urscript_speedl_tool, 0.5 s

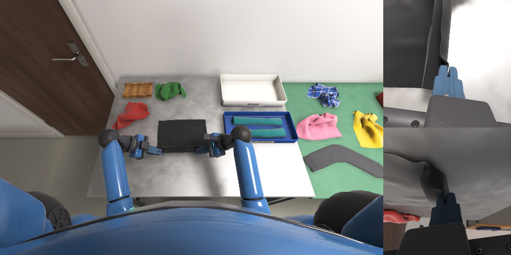R 38 733 296, -64 77 3, 15 17 -97, 2. L -155 734 292, 67 74 6, -4 12 -99, 2. Base. Head 0 60. Camera 785, 0 87 50, 100 0 0

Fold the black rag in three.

speedl(in_tool([0.017, -0.084, 0.003, 0.00, 0.00, 0.27]), a=5) # right
rq_move(255) # right
speedl(in_tool([-0.010, -0.084, 0.003, 0.00, 0.01, -0.32]), a=5) # left
rq_move(252) # left
set_base([0.000, 0.000, 0.000])
set_head([0.00, 0.00])
